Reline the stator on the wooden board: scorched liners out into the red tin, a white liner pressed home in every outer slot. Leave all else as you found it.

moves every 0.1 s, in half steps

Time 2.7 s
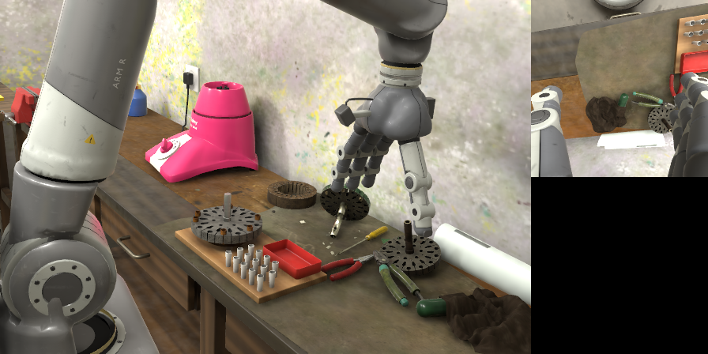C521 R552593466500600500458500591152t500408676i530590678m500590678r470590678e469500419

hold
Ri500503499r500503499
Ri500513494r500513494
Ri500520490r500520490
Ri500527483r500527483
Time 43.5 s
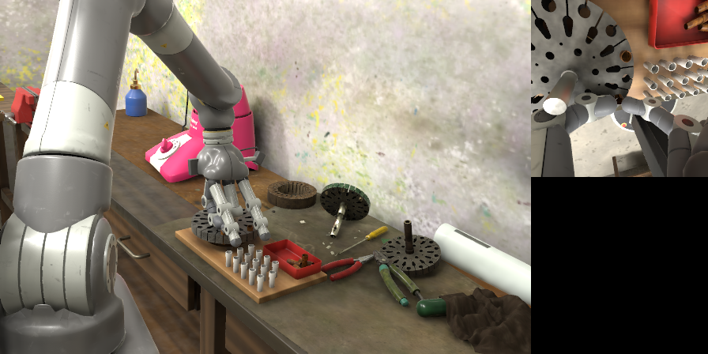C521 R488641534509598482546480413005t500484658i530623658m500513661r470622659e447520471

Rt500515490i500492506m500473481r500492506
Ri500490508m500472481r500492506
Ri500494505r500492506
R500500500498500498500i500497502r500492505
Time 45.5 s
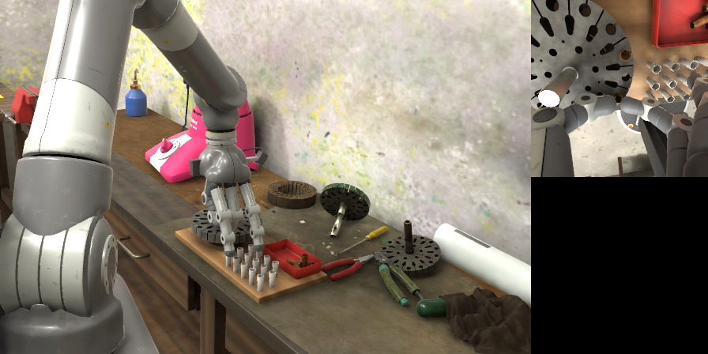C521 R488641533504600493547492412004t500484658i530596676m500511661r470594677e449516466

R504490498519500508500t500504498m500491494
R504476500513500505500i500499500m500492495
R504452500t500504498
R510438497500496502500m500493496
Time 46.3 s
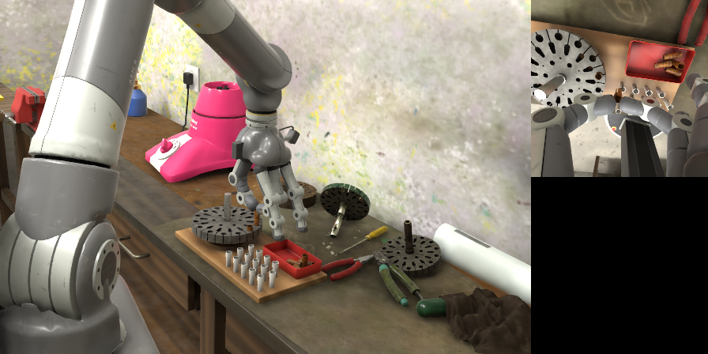C521 R508629530500600500569500428004t500483659i530596676m500511660r470596675e459511457

R595534483500462500500r500502499
R577550484500468500500i500502499r500502499
R545556491500482500500r500502499
R514550499500494500500i500501499m500495497
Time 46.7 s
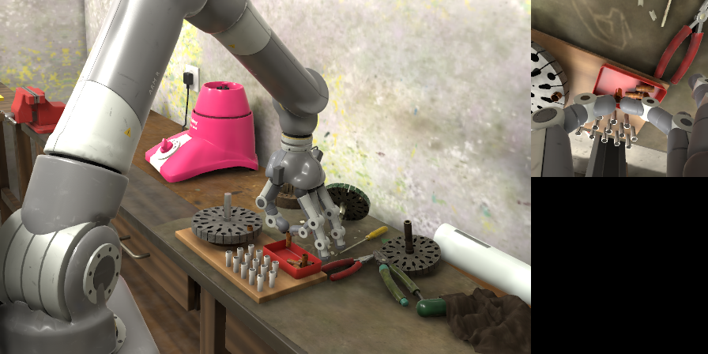C521 R521640527499600499582500442004t500483659i530598675m500511660r470598675e469517462

R500530500
hold
hold
hold
R500498500t500503498i500501500m500496498r500501500
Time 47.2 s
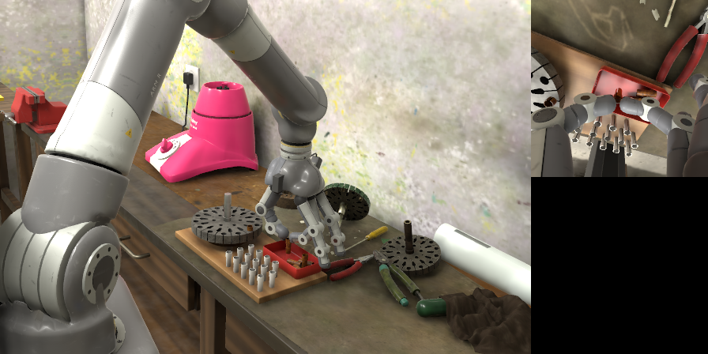C521 R521642527500600500582500442004t500483659i530599674m500511660r470598674e470518464

R500496500t500501499i500501500m500499499
R500494500t500499500i500499500m500501500r500499500
R498492500500498500500t500497500i500499500m500502500r500499500
R490480505500492500500t500496500m500504500
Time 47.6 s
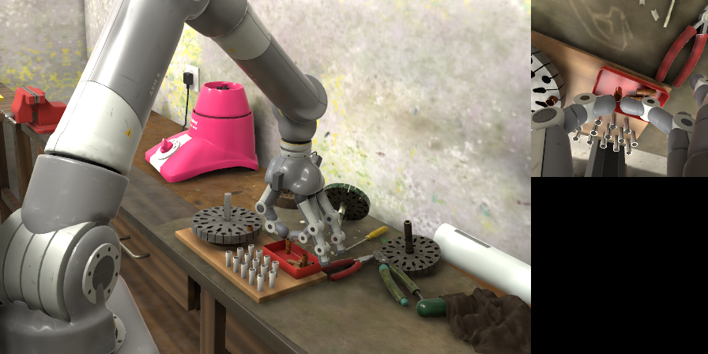C521 R521641528500600500582500443006t500482659i530598674m500511660r470598674e470517463

R477470514500484498500t500493500i500512494m500509500r500512493
R453476529495466488500t500496499i500519489r500516491
R432490539490450479500i500519488r500516490
R428500541489448475500i500513490r500513491
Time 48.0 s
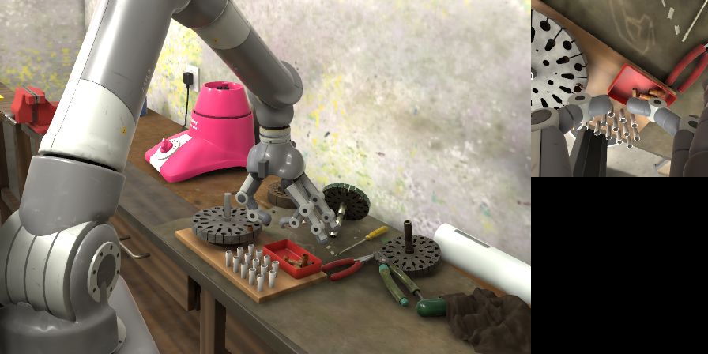C521 R512636533508600497593491465019t500477658i530616665m500520660r470613666e463515463

R437504536494454477500i500508493r500511492
R456512526496468484500i500505496r500508494
R471518515499480494500i500503497
R486516505r500501499
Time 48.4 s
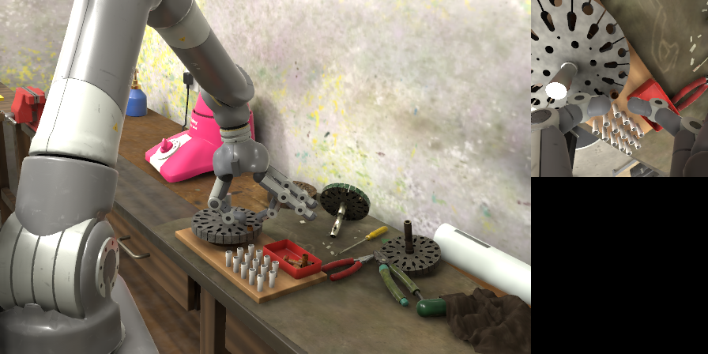C521 R502639539521598498597479490020t500477658i530625657m500520660r470624658e455516465

hold
Ri500503497r500501499
Ri500503497
R502500500t500504500i500505495m500496500r500502498
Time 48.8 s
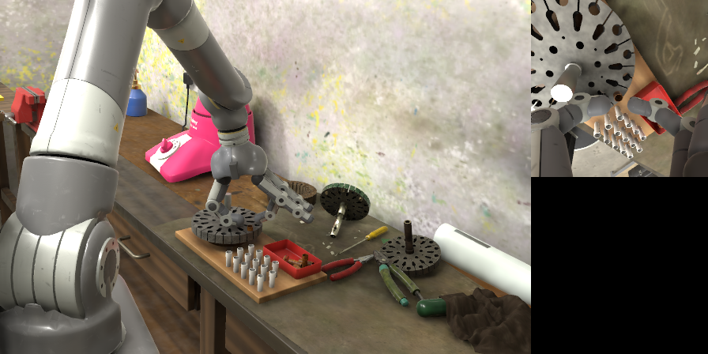C521 R501640539521598498597479491020t500477658i530619662m500520660r470623659e455516465

R502506502t500505500m500495500
R500512502t500505500m500495500
Rt500504500m500495500
Rt500503500m500495500
